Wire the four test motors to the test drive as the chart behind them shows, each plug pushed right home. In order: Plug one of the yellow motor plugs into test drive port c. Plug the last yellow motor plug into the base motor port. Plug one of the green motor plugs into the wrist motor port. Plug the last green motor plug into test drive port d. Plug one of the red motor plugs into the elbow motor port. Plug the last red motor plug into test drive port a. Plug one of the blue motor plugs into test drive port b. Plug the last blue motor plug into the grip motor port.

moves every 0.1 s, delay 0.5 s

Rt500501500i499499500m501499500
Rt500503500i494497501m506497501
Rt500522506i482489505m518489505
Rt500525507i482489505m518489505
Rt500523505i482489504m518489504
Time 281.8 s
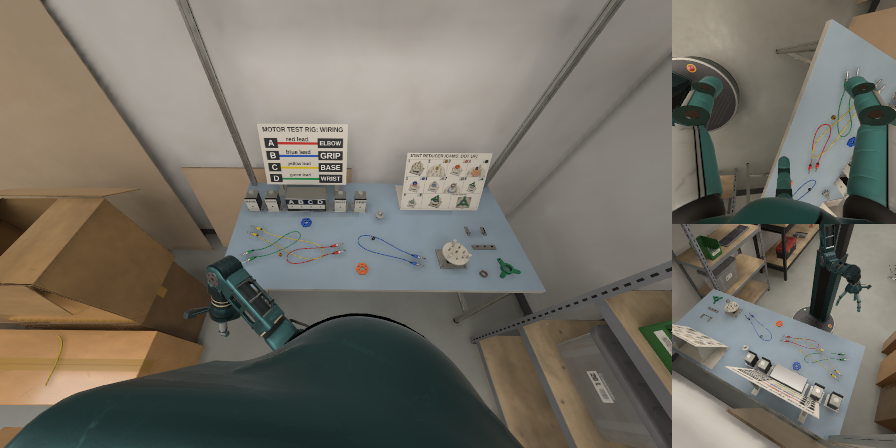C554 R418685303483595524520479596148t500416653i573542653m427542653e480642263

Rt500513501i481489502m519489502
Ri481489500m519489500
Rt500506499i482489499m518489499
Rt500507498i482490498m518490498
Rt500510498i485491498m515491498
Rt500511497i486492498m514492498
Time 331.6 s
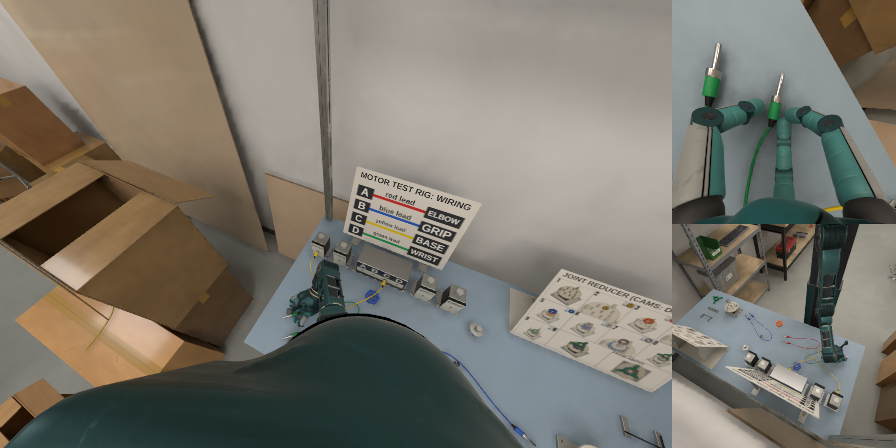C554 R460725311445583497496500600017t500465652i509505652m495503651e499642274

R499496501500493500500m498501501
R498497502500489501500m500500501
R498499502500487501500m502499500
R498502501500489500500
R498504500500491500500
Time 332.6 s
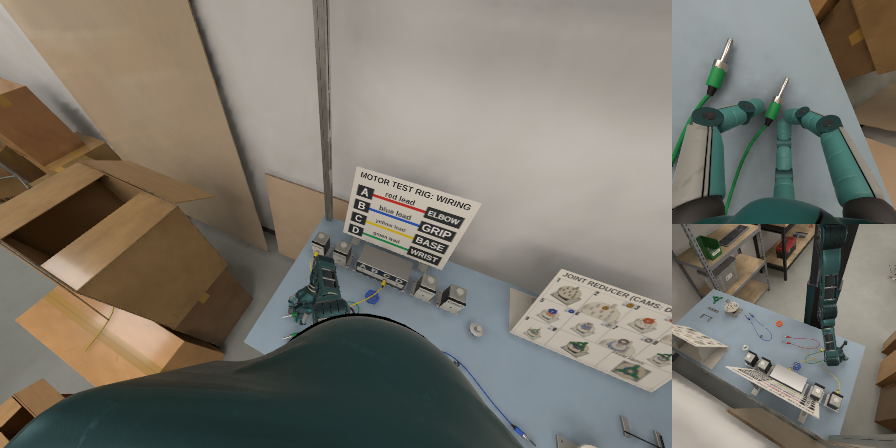C554 R459725311445583488478500598018t500465652i507504652m493504652e496638282

hold
hold
R501500497500500500500t500505500i497498500m501499501
R501500495
R501502495t500505500i496498500
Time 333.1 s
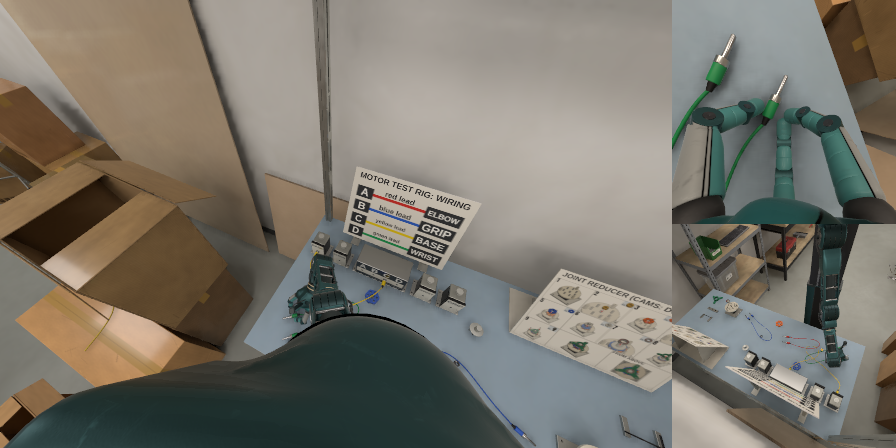C554 R459725311446583486474500597017t500465652i508504652m494503651e495636285

R501505497t500505500
R500506499t500505500
R500506499t500505500i495497498
R500506500t500505500
Rt500505500
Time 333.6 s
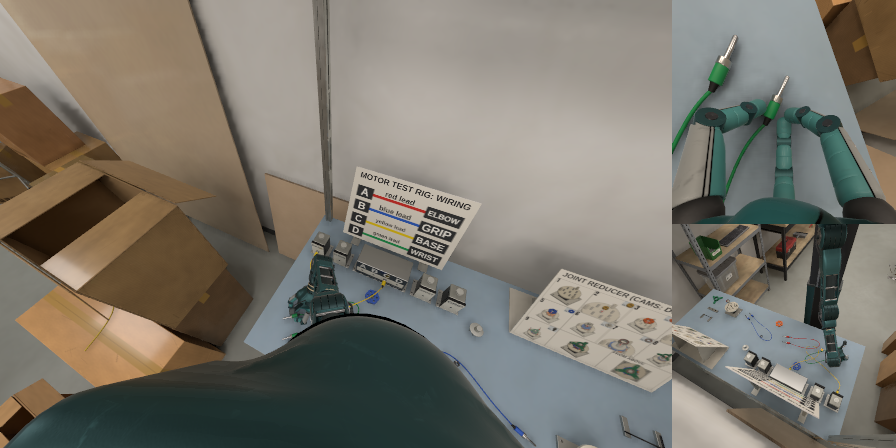C554 R459725310446583486474500597015t500469652i508505653m495503652e496637283

Rt500505500
Rt500506500
Rt500502499
Rt500512495i482489488m513493491
R499507502t500523489i470483476m524486480
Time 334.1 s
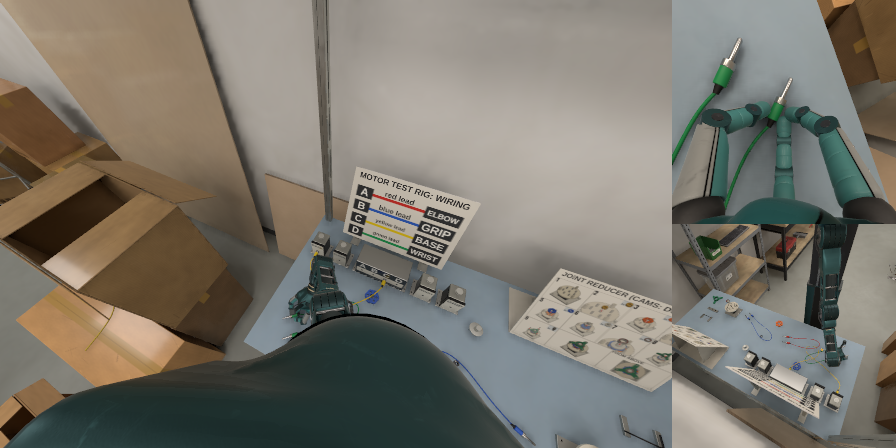C554 R459725310445582484474501596011t500473653i509505655m496502652e495637286

Rt500529484i463479465m531482470
Rt500526486i464479466
Ri465480467
Rm530483472
R499504502
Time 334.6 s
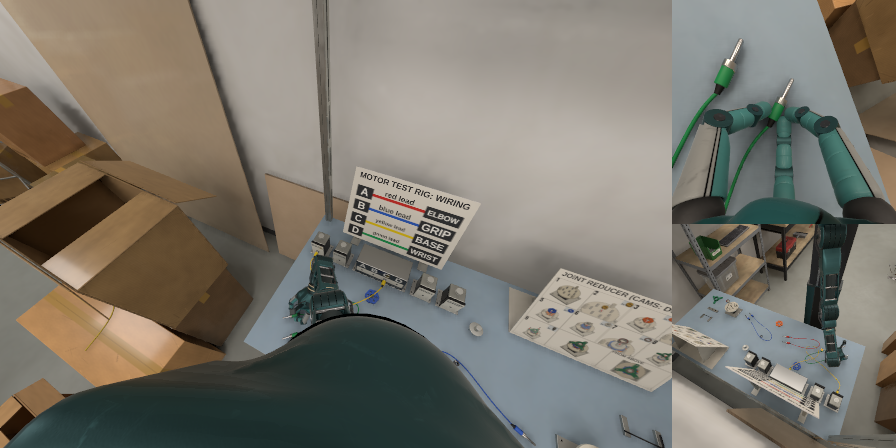C554 R459725310445582484474501596009t500474652i508505654m497502652e495636286

R499498502504502500500
R499490501506503500500
R500484498508504501500
R501483498510505502500
R502484497511506502500
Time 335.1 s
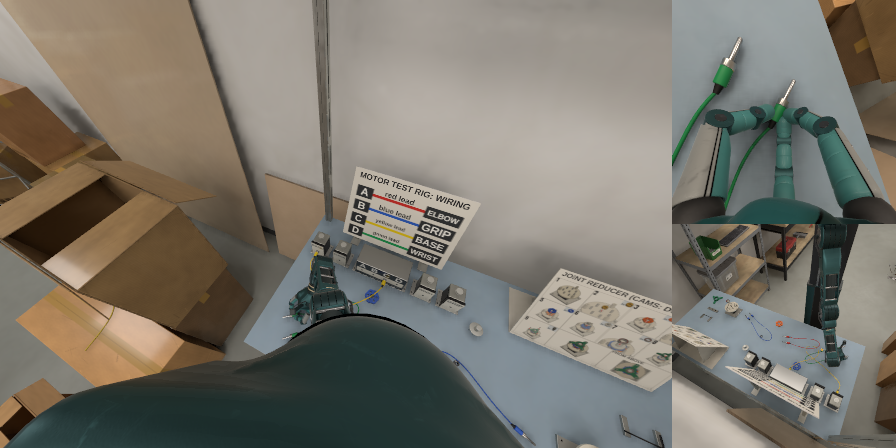C554 R459726310445582484474501596005t500478650i506504653m497502650e495636286

R501484498513507503500
R502483499514507502500
R504482499515508502500
R507481498515508501500t500522488i467481470m529483474
R509481497514507501500t500523488i466481469m529483473
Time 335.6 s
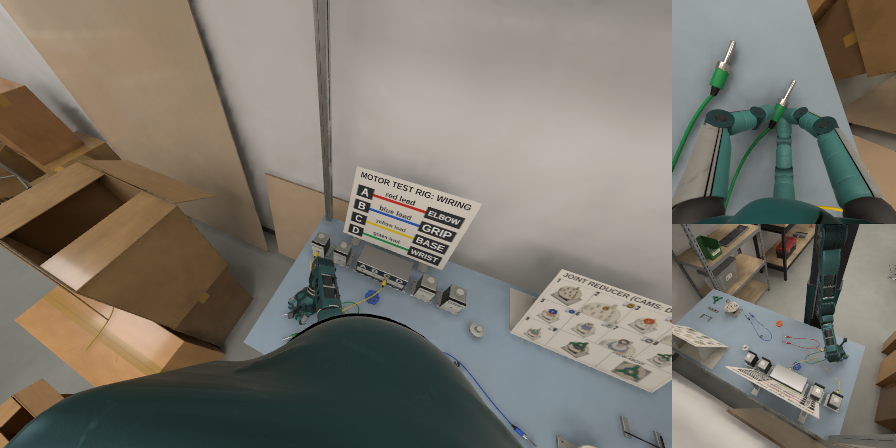C554 R460720309444583496479490597005t500479650i506504653m497502651e498644269

R507486498509505501500t500518491i471483476m525486480
Rt500516492i473485478m523487482
hold
hold
hold
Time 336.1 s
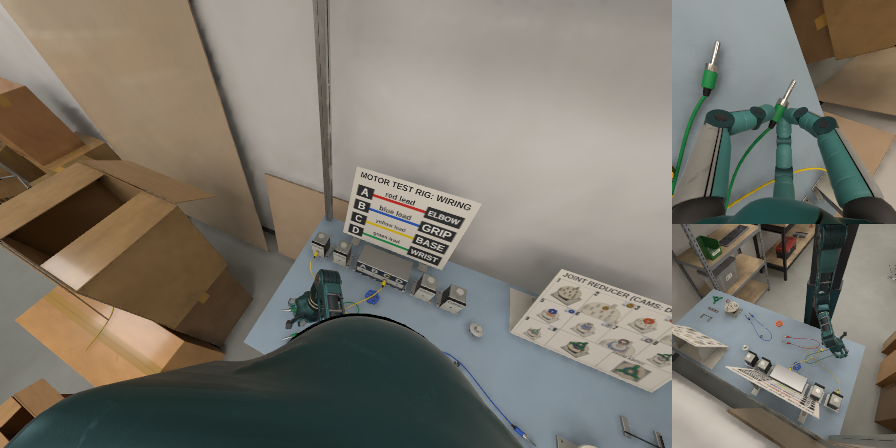C554 R462711309443579524492466594005t500479650i506504653m497502651e502648248

hold
R511490498503504500500
R523480498505509500500
R533476498506516501500
R538479500505522502500t500519491i470483475m526485478
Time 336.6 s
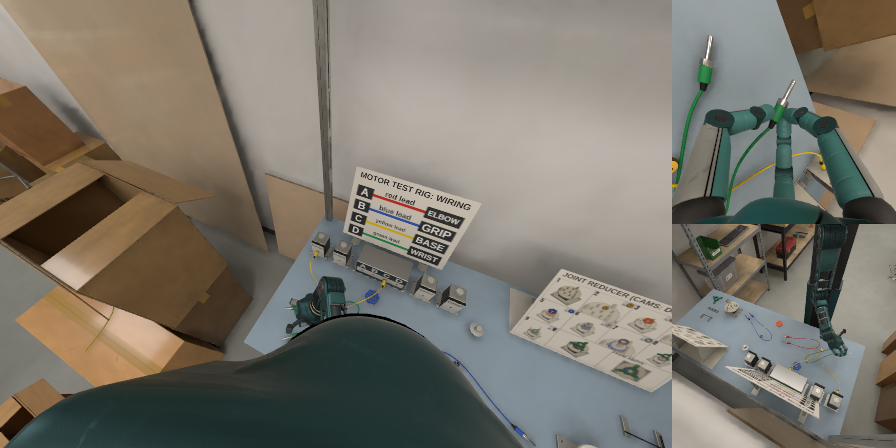C554 R463708309444576532496459591005t500479650i506504653m497502651e503648242

R543485503503526502500t500522489i467481471m529483475
R545491506501528503500t500524487i465480467m531482471
R546497507500528503500
R546500506499528503500
R547500505499528503500
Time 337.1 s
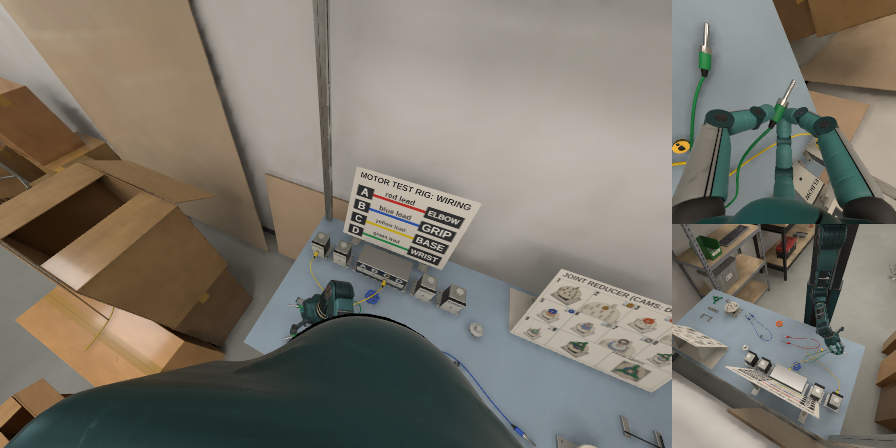C554 R471701309448574543508454588005t500479650i506504653m497502651e503648234

R547500503499528504500
R548500501500528505500
R549500501500528505500t500522489i468481471m529483474
R550500499500528505500t500516493i473485479m523487482
R551500497500528505500
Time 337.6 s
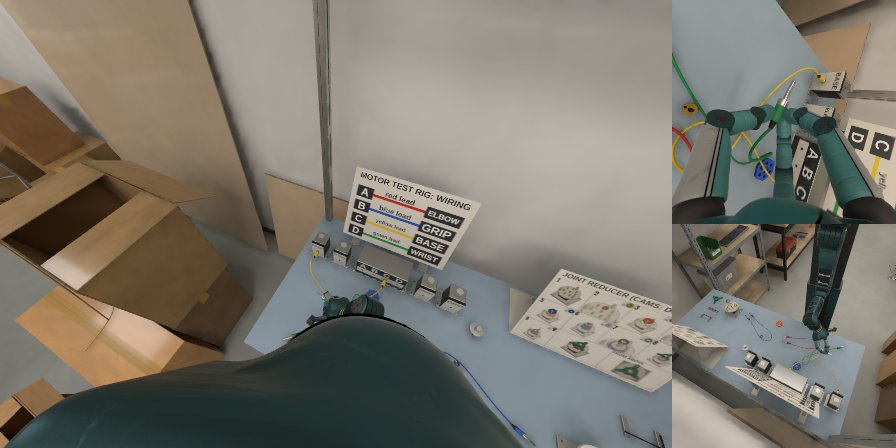C554 R495697313471571564550454573005t500479650i506503653m497502651e497646227

R552500495501528505500
R554500493501527505500t500517492
R555500490502527506500t500518491i472484477m525486480
R557500488502527506500
R557502485502525506500t500521489i469482473m527484476
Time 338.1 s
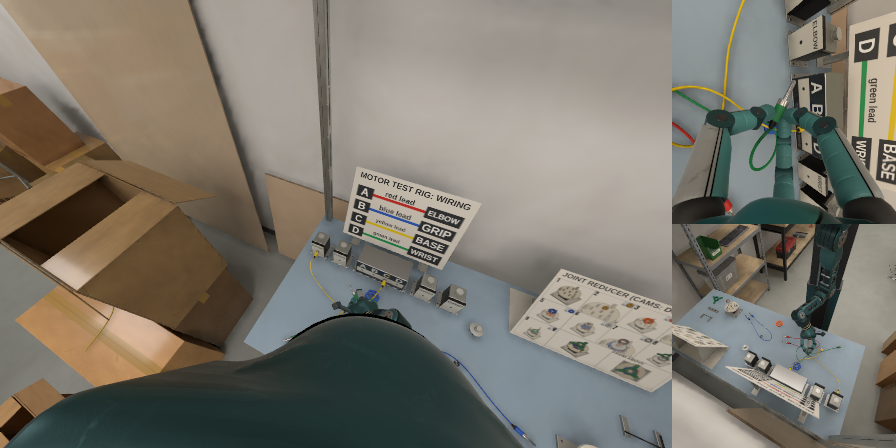C554 R521696314499570571583461540005t500479651i506504653m496502651e492647231

R556505485501523507500t500523487i466481469m530483472
R551515489499520510500t500524487i465480467m531482471
R545526494498516514500t500522488i467481470m529483474
R533533500497510516500t500518492i472484477m525486480
R522533503496506516500t500520490i469482473m528484476
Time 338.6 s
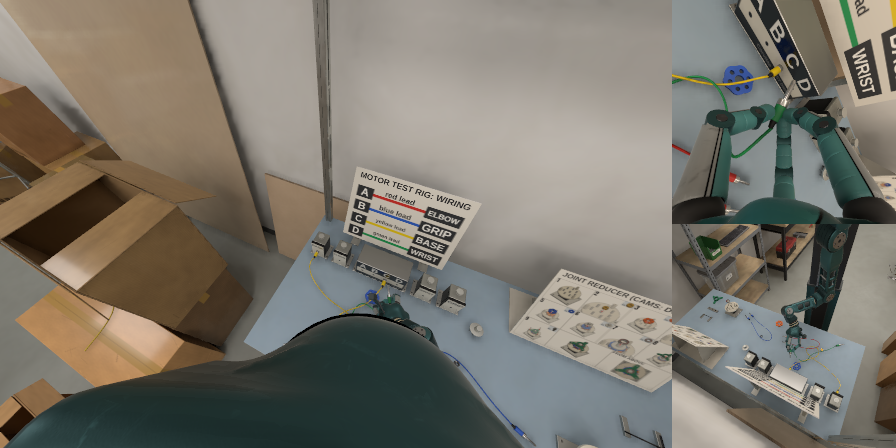C554 R551696310526570567595470494005t500479651i506504653m496502651e495648238

R512528505496503512500t500523488i466481469m530482472
R507521505498501507500t500524486i465480467m532482470
R502511503499500503500
R500503501
Rt500519491i470483475m527485478
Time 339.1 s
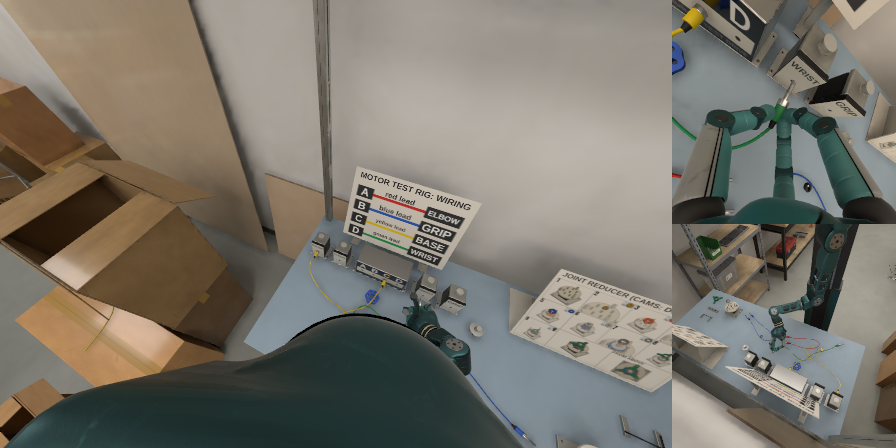C554 R576706305530577556593490464005t500479651i506504653m496502651e513647246

Rt500516492i473485478m524486481
hold
hold
R501501502
R501501504
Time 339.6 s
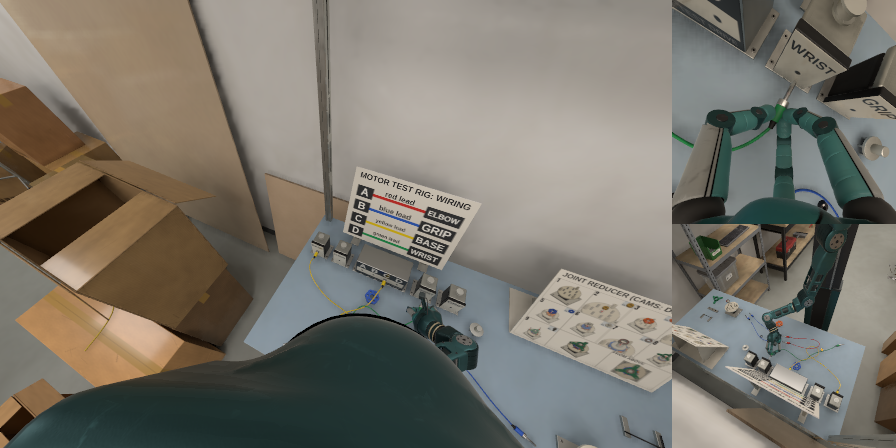C554 R579716307522582553592500462004t500480650i506503653m496502651e524645250

R501500504500499500500
R502500504
R502500504
R502500505
R502500504
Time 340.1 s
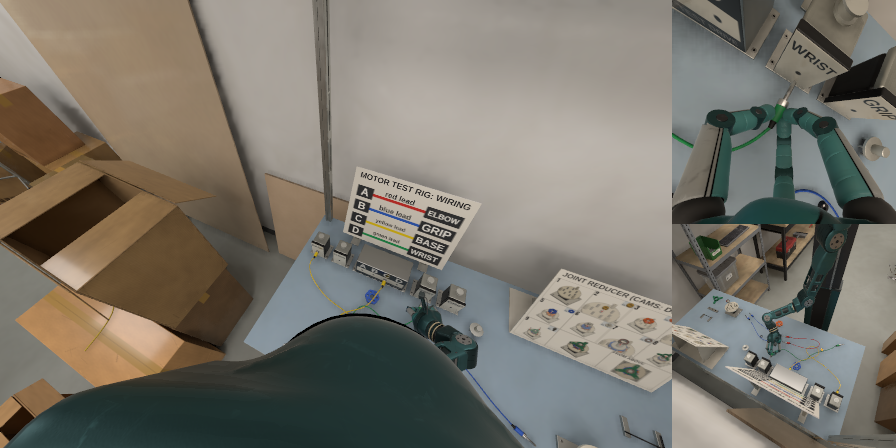C554 R579716307522582553593500462005t500479651i506504653m496502652e524645250

R502500504
R502499505
R503498507
R504499509
R505500510
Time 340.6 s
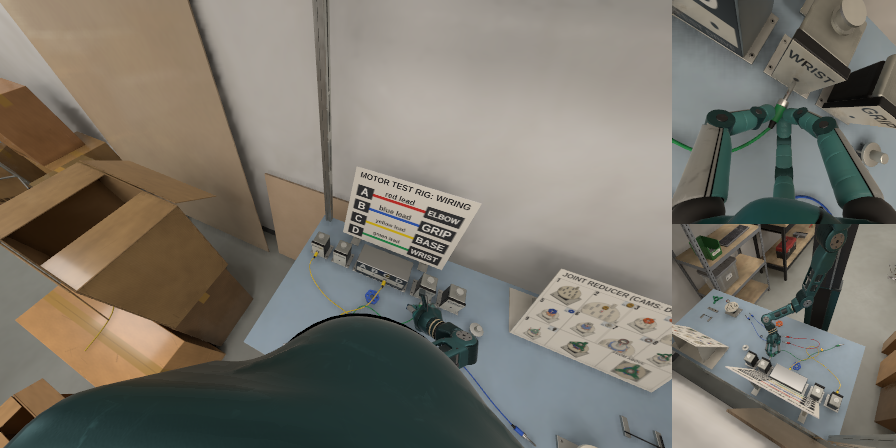C554 R580716310521582553593500463005t500479651i506504653m496502652e526644251

R506500512
R507500514t500519490i470483474m527484477
R507501514t500522489i468481471m530483474
R508500515t500524487i465480467m532481470
R508499516
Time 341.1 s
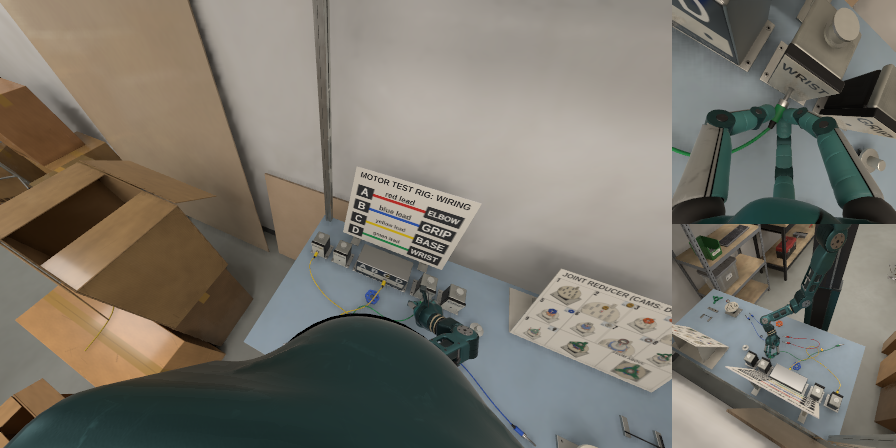C554 R581716313521582553593500463005t500479651i506503653m496502652e528644253

hold
R504500509
hold
hold
R503500507
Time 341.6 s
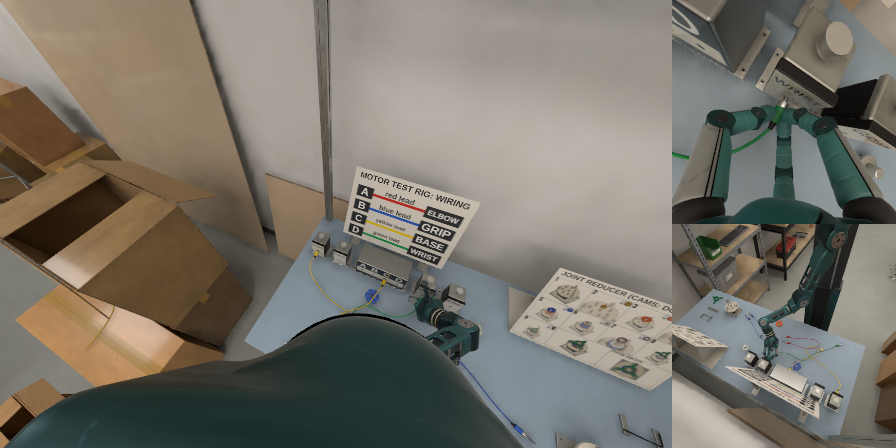C553 R584716318521583553593500463004t500480650i506503653m496502652e533642257

R502500504
R500500501
R499500499
R498501498
R498501498
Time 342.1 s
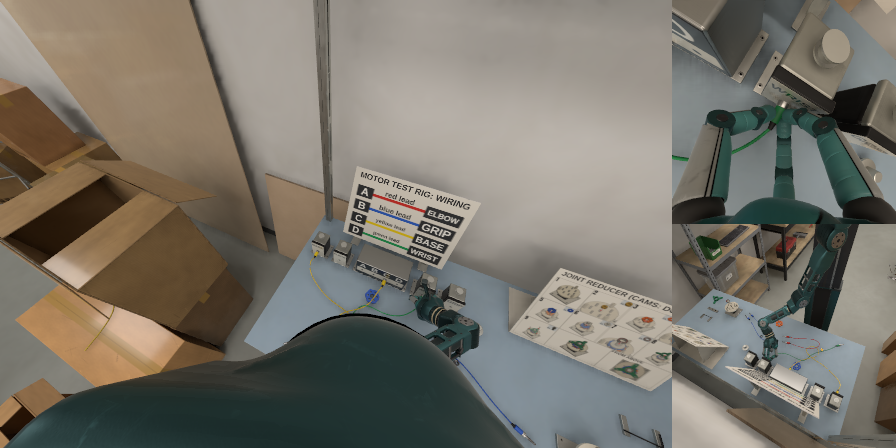C553 R584716319521583552593500463004t500480650i505503653m496503652e534641258

Rt500518491i471483476m526485478
Ri471483475m527484477
Rt500521489i468481471m530483474
Rt500501498i486492489m511493492
Rt500487499i500500498m499501500
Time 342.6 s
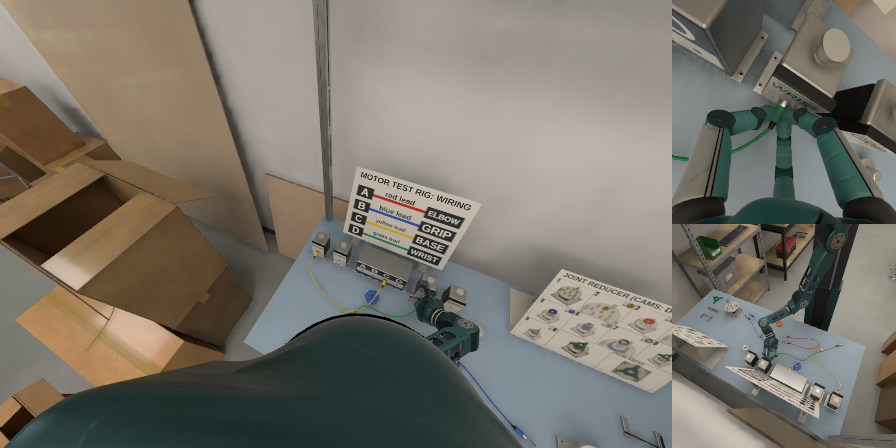C554 R583716317521582553593500463004t500480650i506503653m496502652e532642255

Rt500489498
Rt500489497
Rt500493501
Rt500497503m501500499
Rt500500504m501499498
Rt500502502m502499497
Rm503498497
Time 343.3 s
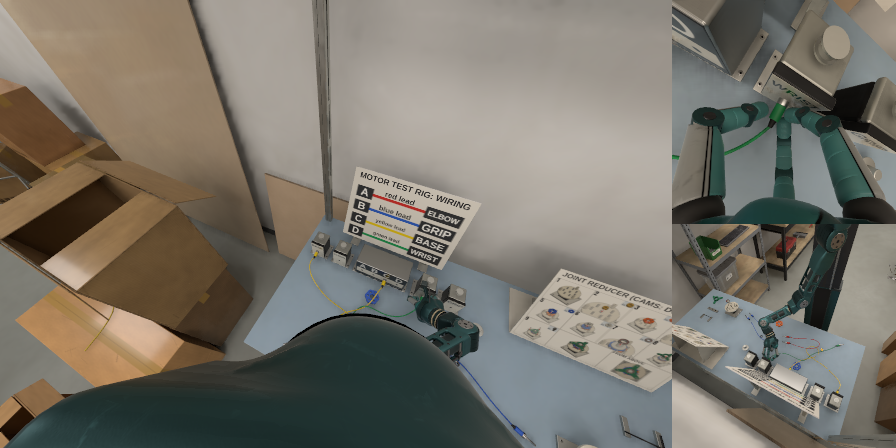C554 R583716316521582553593500463014t500469649i508505653m494503652e531642255

Rt500501500m504498497
Rm505497498
Rm506497498
Rm507496498
R499497498500500499500m507496498
R496489492501500495500m507496498
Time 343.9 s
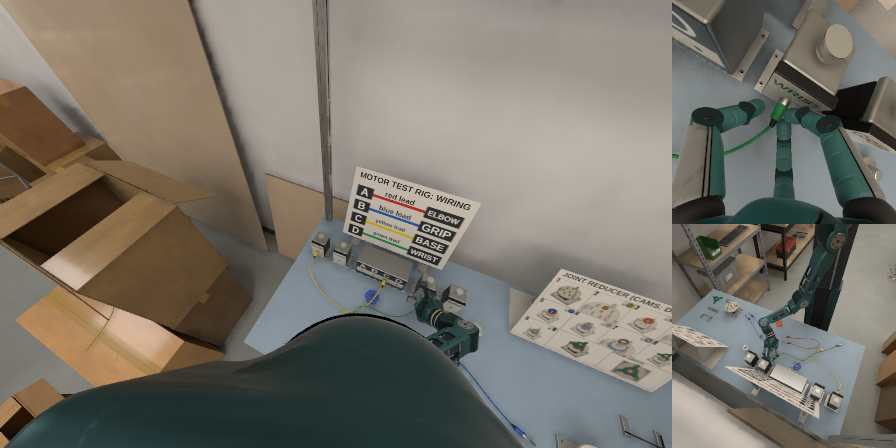C554 R583716316521582553593500463017t500466652i508504652m493504651e531642255

R493479486503500490500m506497498
R489469480504500484500t500499500m501500498
R483464480504498481500m499501499
R467467487503493482500
R453475496501488485500t500499501
R445487506498482489500
R442497511496478492500
